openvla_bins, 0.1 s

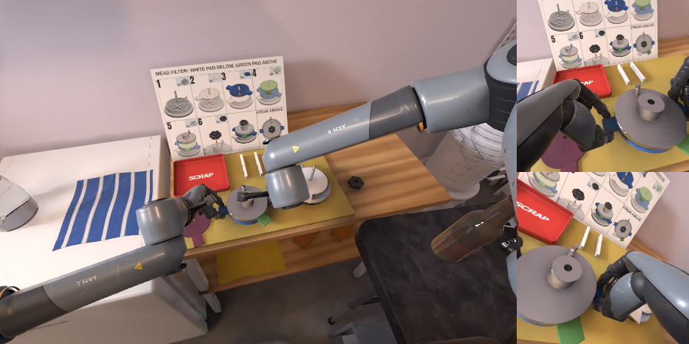R 41 75 672, -1 65 76, 5 -76 65, 9, tips 16 31 123, 25 64 126, 6 49 120, -13 40 60. L -107 100 653, 50 47 73, 34 67 -67, 9, tips 16 -27 123, 25 -59 125, 6 -44 69, -13 -40 61. Base. Head -5 50. Camera 628, 0 -64 -77

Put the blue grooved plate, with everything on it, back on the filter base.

139 116 122 128 128 128 1 127 125 130 128 129 129 128 130 129 128 129 127 139 116 123 128 128 128 0 128 128 128 128 128 128 128 128 128 128 128 128 128 128 128 128 128
